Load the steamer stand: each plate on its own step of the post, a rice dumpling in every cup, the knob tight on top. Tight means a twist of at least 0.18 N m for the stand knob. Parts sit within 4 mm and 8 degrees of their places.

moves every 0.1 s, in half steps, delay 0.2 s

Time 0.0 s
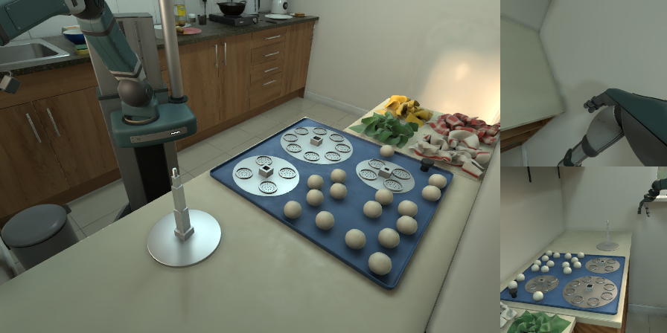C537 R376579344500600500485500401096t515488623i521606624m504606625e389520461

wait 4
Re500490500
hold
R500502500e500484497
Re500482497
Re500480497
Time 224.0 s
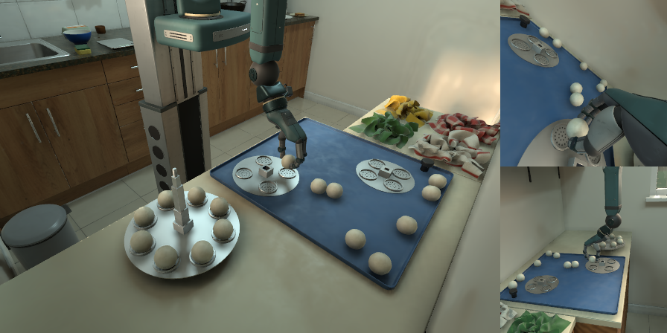C537 R527607411500600500558499419033t515521624i521568626m504568625e503468437

hold
hold
hold
R501506499
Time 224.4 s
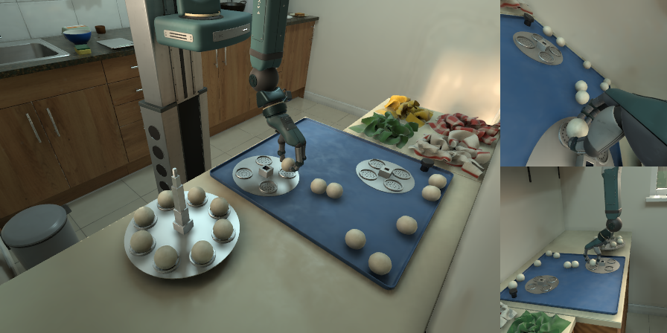C537 R527610411500600500558500419032t515521624i521568625m504567625e504469437

R501512499
R501516499
R500516497t500503500i500498500
R500510497t500501500i500499500
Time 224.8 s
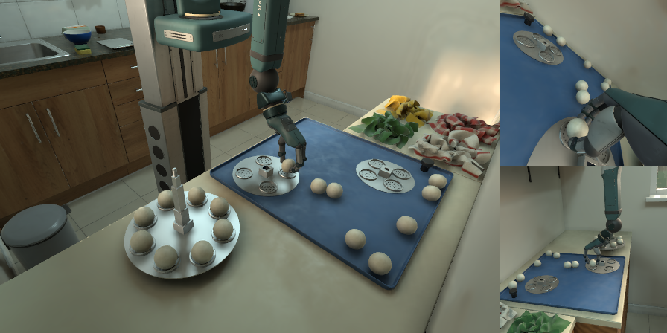C537 R527612411500600500558500419032t515521624i521568625m504567625e505471436

Rt500499500i500501500m500501500
Rt500497500i500503500m500504500
Rt500495500i500506500m500506500
Rt500493500i500510500m500510500
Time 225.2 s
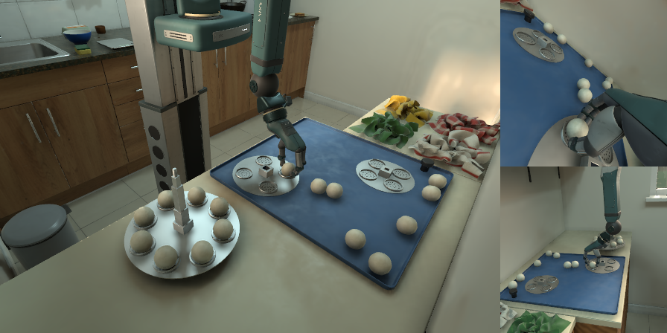C537 R527613411500600500558500419033t515520624i521569626m504568625e505473435

Rt500496500i500508500
Rt500499500
hold
R500494500
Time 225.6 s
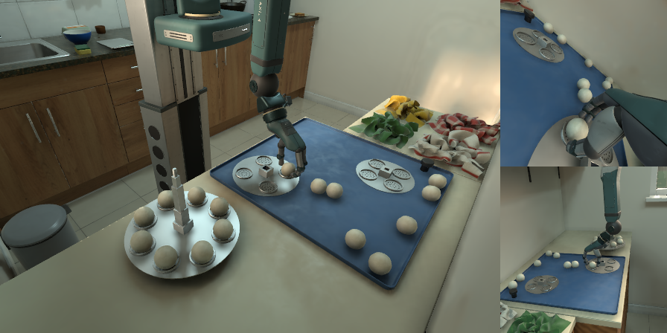C537 R527613411500600500558500419049t515514624i521578626m504577625e505473435

R500478500
R505462493
R511454476500502500500
R522462453501506499500
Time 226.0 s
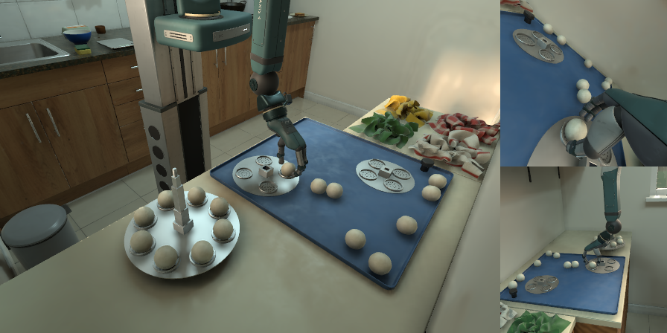C537 R527610411500600500558500419049t515515624i521579626m504578625e504468437

R535482426503510497500
R543496408504510496500
R545500401502510496500
R545498401502512496500
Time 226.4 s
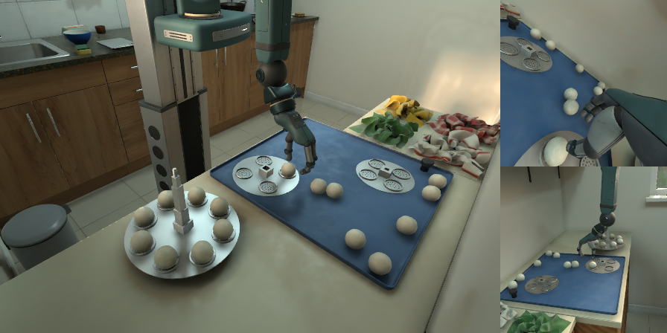C537 R533604398502600502554500416049t515515624i521579626m504578625e501467437

R545498401503512494500
R545500401500510494500
R545500401500510494500
R543502403500510494500
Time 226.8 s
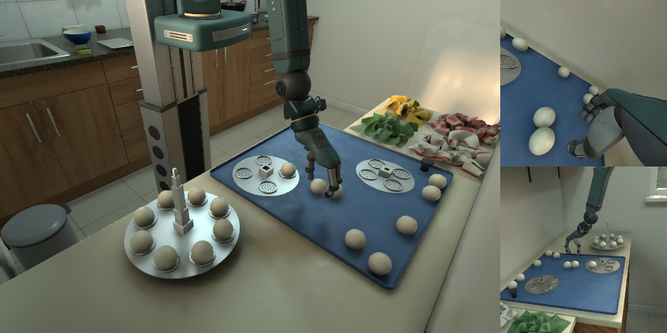C537 R544604377505600504547501412049t515515624i521579626m504578625e502475432

R543508405500508494500
R537512419500506497500
R525516444
R513514469
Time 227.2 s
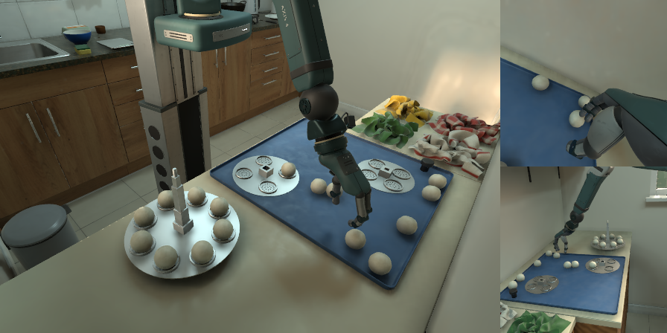C537 R554605356509599505541501409049t515515624i521579626m504578625e503489428

R505508487
hold
R500500500499500499500
hold
